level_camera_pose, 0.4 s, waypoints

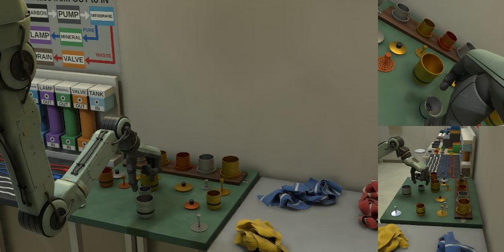R -174 820 1662, 0 100 0, 60 0 80, 38, tips 20 17 149, 20 96 150, 8 52 89, -13 48 79. Base. Camera 895, -1 36 93, 100 4 0
R456705666500600500560500580038t500500500i500500500m500500500r500500500 B500500500

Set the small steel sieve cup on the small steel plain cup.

R457711666500600500560500580031t500505500i500494500
